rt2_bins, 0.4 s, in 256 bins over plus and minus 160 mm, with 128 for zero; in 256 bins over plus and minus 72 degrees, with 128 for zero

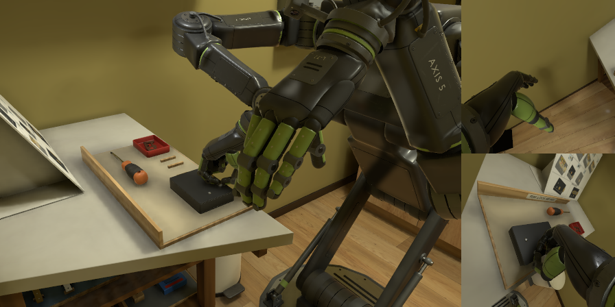R 411 -101 34, -1 0 -100, 65 -76 0, 0, tips 18 36 106, 20 55 107, 6 45 63, -10 43 56, -22 41 51. L 558 227 264, 0 0 -100, -100 0 0, 96, tips 15 12 123, 21 -106 124, 4 -106 125, -13 -107 122, -28 -104 102. Base. Camera 833 483 470, -55 -71 -44, -80 60 2

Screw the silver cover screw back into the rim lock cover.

0 130 128 128 129 127 164 244 128 120 131 127 136 131 128 128 128 128 128 128 128 128 128 128 128 128 128 128 128 0 128 128 128 128 128 128 128 128 128 128 128 128 128 128 128 128 128 128
